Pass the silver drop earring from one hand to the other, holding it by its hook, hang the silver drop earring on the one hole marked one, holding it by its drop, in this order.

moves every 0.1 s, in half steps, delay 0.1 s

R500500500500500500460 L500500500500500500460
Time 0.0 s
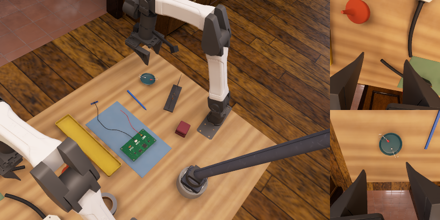C554 R521701443502600498443499418075 L437703322501600501444501417075

R494508498498496499460 L500506504497504501460
R483522494497488501460 L501514509495512502460
R469540490497476503500 L505522521492522503477
R456554485494468504500 L511526534491532507500
R457562484494466504500 L518528548488544508500
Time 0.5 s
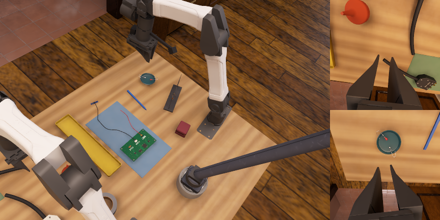C554 R516706442500600497454497411020 L438704326497600499434497425022

R465566485494472504500 L523526558487552512500
R479558488497482503500 L529524565486556514500
R489546489 L536518567487556517500
R497532492 L547514567487558517500
L559512565488558515500
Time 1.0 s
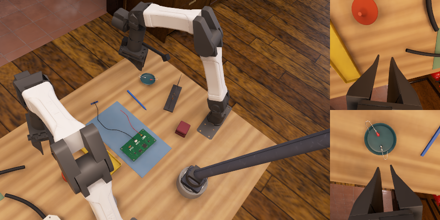C554 R511716441497600496466496406020 L447707341483598495410482461022

L570500563490558515500
L578482564494558517500
L581472561495560518500
L582470555497560518500
L575474546498554516500
